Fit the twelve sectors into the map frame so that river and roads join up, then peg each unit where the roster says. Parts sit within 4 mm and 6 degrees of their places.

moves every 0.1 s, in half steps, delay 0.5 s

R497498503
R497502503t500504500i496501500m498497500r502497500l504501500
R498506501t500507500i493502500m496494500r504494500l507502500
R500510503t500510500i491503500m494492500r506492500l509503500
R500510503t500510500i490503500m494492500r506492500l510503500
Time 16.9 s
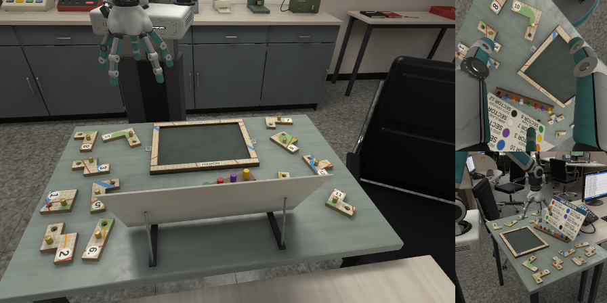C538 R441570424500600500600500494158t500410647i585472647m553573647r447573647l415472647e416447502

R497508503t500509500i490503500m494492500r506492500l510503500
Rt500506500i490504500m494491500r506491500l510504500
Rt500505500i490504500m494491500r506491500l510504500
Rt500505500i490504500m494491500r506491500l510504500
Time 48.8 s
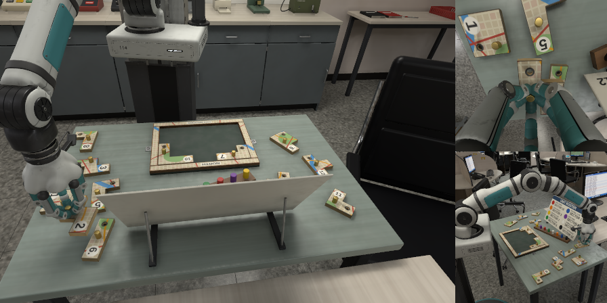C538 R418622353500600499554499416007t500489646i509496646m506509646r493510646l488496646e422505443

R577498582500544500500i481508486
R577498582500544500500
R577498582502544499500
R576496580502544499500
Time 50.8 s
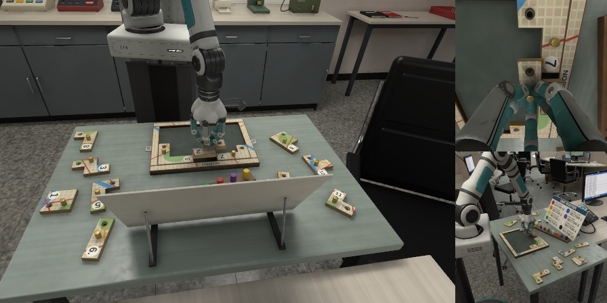C538 R488628425500600500430500429007t500489646i510497646m506509646r493510646l488496646e457481471

R503512503501502502500
R500514503i481509486m489482486r511482486l519507487
R497514503
R497512503499500498500
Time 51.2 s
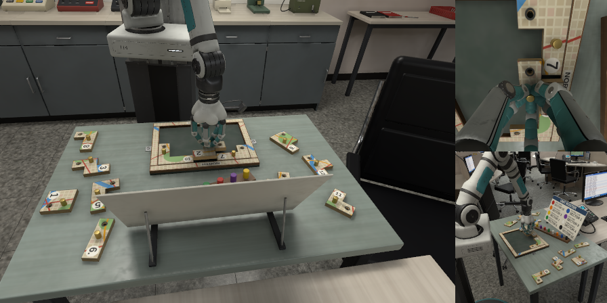C538 R488629425500600500430500429007t500489646i510497646m506509646r493510646l488496646e457481471

R497506500
R497502497
R497500497
hold
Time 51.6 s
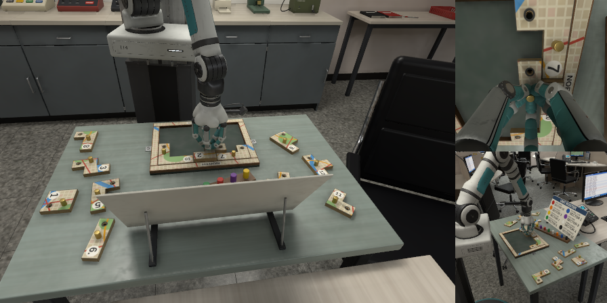C538 R489632425499600500429500430007t500489646i510497646m506509646r492510646l488496646e458483469

hold
R500502500t500507496i490505494m494490494r506490494l510504494
Rt500499500i499500500m500499500r500499500l501500500
Ri501500500m500501500r500501500l499500500
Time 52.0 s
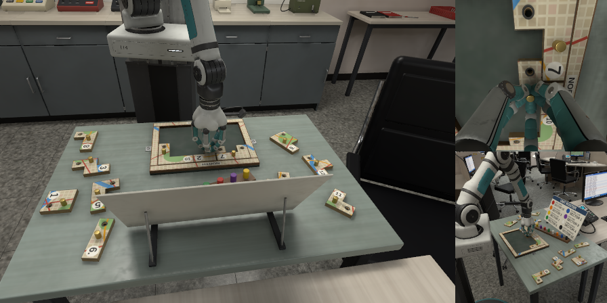C538 R488634424500600500429500430007t500489646i510497646m506509646r492510646l488496646e459484468

Rm501501500r500501500
R498502501t500500499i501500499r500501499l500500499
R498500501t500499500i502500500m501501500
R498496501t500495500i505499500m504504500r497504500l496499500
R498488501t500490500i509497500m507509500r495508500l491497500
R497470503t500490500i509497500m507509500r495508500l489497499
R497454503t500494500m504506500r497504500l494498500
R506454500500498500500t500499500m502502500l499500500
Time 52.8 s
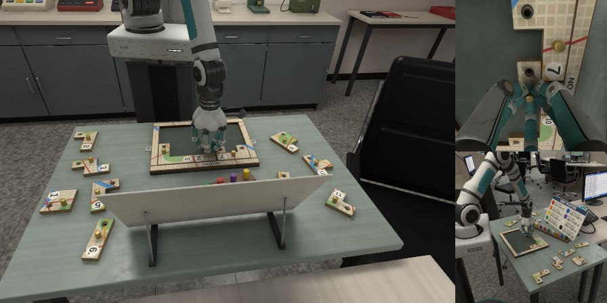C538 R488634424500600500429500430011t500487646i511496646m507510646r491512646l485495646e459484468

R519466497500492500500l502501501
R539482496500486500500i501500500
R556492495500480500500
R574498492500472500500
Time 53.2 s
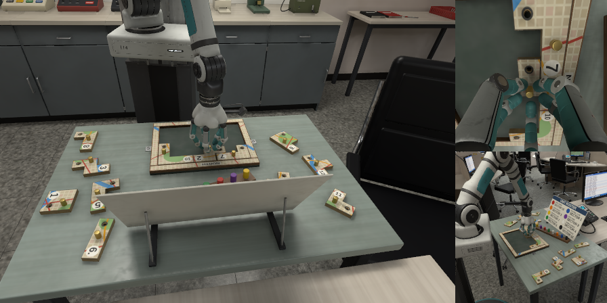C538 R488628424500600500429500430031t500477647i520493646m513518646r486519646l476492646e457481471

R590500489500466500500
R603498486500460500500
R611498485500458500500
R613498485500458497500
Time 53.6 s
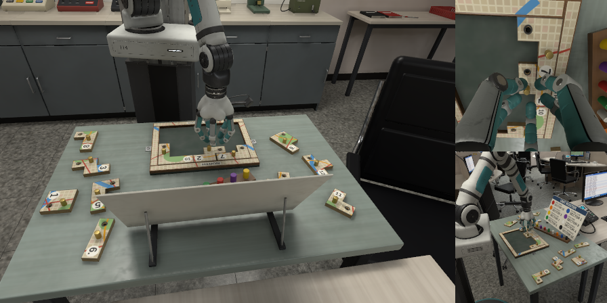C538 R496624423500600500436500423030t500477647i521493646m514519646r486519646l478493647e459480473

R613498485500458497500
R613496485499456498500
R613498485499456498500
R613498485499458498500
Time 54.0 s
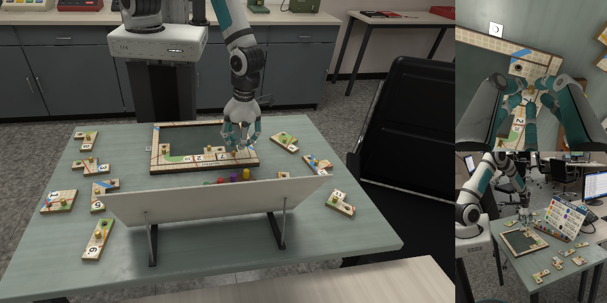C538 R518624420499600500460500408030t500477647i522493646m514519646r486519646l478493647e469488472

R611498485500458497500
R602498487500462497500
R588498489499468498500
R569504492499474498500
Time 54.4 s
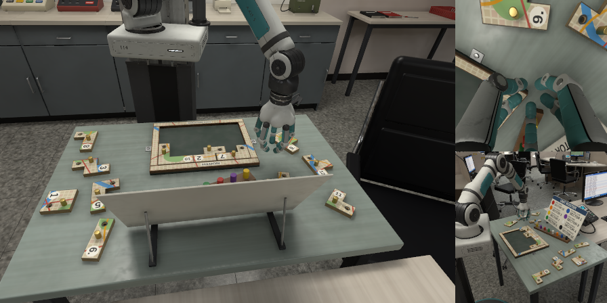C538 R543624417499600500491500400030t500477647i522493646m514519646r486519646l478493647e481501471

R550512494499480498500
R529518497499488498500
R513516500
R504508502499498498500
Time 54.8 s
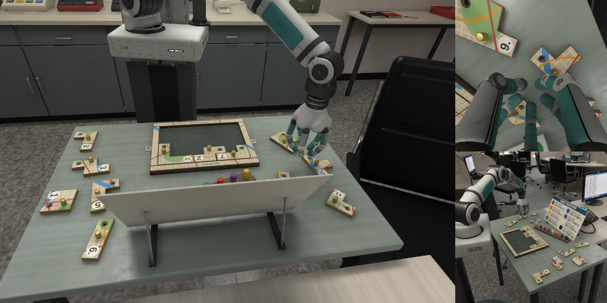C538 R565624414499600500519500402030t500477647i522493646m514519646r486519646l478493647e490520470

hold
hold
hold
R498514501t500503500i497501500m498498500r502498500l504501500
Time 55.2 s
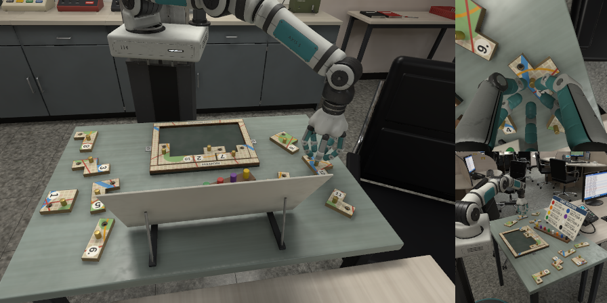C538 R573628412500600500529500404030t500477647i522493646m514519646r486519646l478493647e494535470

R498528501t500505500i496501500m497497500r503497500l505502500
R497534503t500505500i496501500m497497500r503497500l505502500
R497522503t500505500i495502500m497496500r503496500l506502500
R495512504t500505500i495502500m498496500r503496500l506502500
Rt500505500i495502500m498496500r503496500l506502499
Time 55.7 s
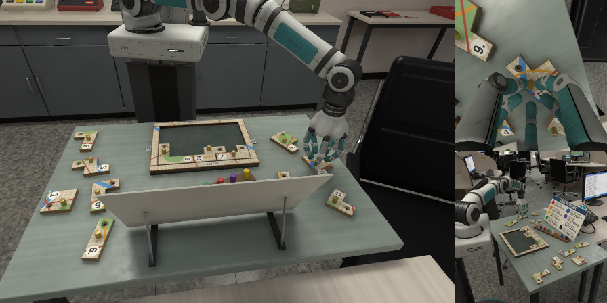C538 R573628412500600500529500404030t500477647i522493646m514519646r486519646l478493647e494537470

Rt500505500i495502500m497496500r503496500l506502499
Rt500505500i495502500m497496500r503496500l506502499
Rt500505500i497501500m497496500r503496500l501500500
Rt500500499i499500499m500500499
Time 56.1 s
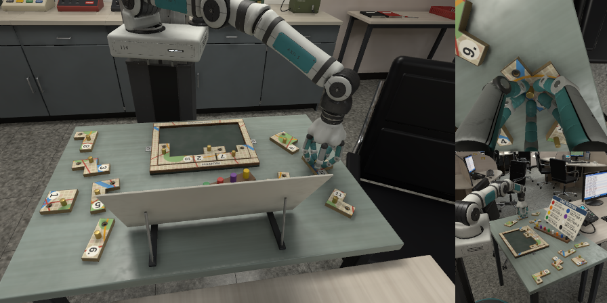C538 R573635412500600500529500404018t500484647i516495647m510514647r490515647l485495647e494541470

Rt500507496i490503494m494492495r505493495l510503494
Rt500512492i483505489m490486489r509487489l518505489
Rt500517490i477507485m487482486r513482485l523507485
Ri478507485r512483486
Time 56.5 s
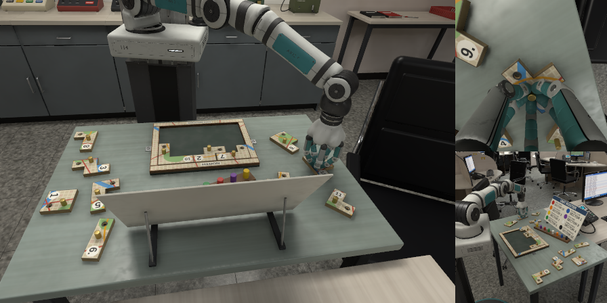C538 R573635412500600500529500404011t500488648i513496648m508512647r492511647l488497648e494541470

Rt500515491i479507486
hold
hold
hold
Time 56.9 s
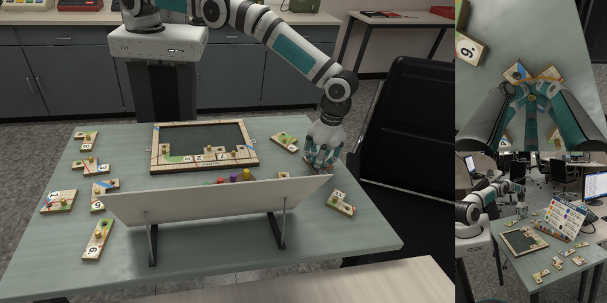C538 R573635412500600500529500404008t500489647i512496647m508511646r493510646l490497647e494541470

hold
R495476504
R495456504500502500500
R490444506500506500500
R478448511500514500500
R459456516500528500500
R441470521500540500500
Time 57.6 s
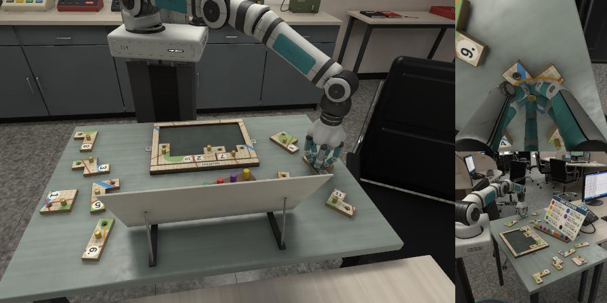C538 R573635412500600500529500404008t500490646i511496647m508511646r493510646l490498647e494539470

R424482528502552499500
R412490532502562499500
R405496536501568502500m488482486l521505485
R400498537501570502500
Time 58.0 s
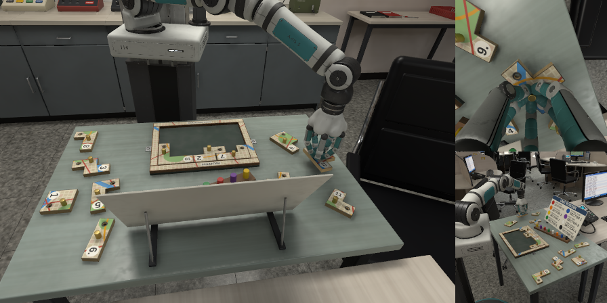C538 R570625414500600499522499402008t500490646i511496647m508511646r493510646l490498647e492523471

R398498537501572502500
R396496538501572502500
R399498538498572501500
R399498538498574501500
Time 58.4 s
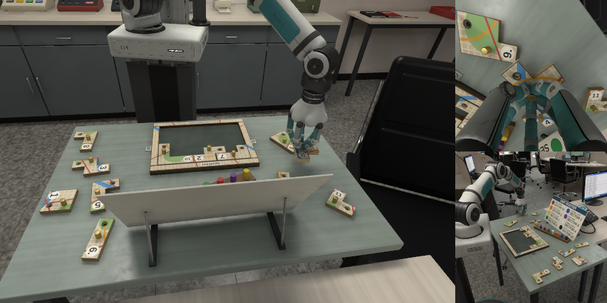C538 R554622419501600500481500402008t500490646i511496647m508511646r493510646l490498647e484503473

R403498537501572502500
R406496535501568502500
R420502529501556502500
R438510523500542500500
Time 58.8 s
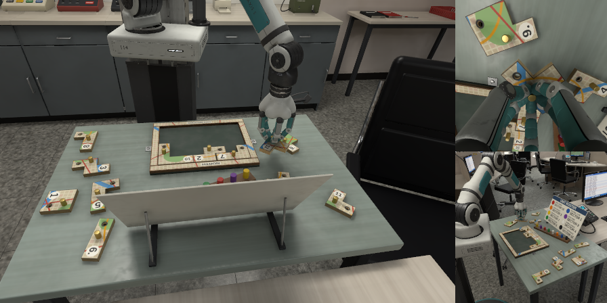C538 R532622427501600500434501425008t500490646i511496647m508510646r493510646l490497646e474488477

R460524515500528500500
R478532508500516500500
R490526506i480508486l521504486
hold
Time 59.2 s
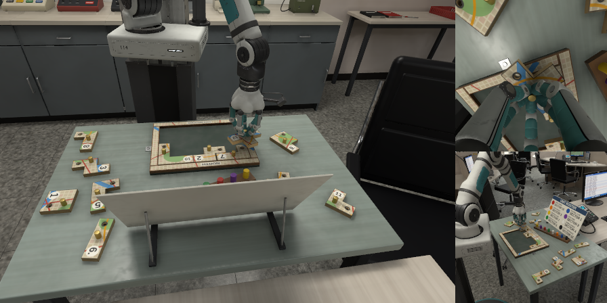C538 R512622434500600500405500468008t500490646i511496647m508510646r493510646l490497646e465480479

R498498501498500501500
hold
hold
hold
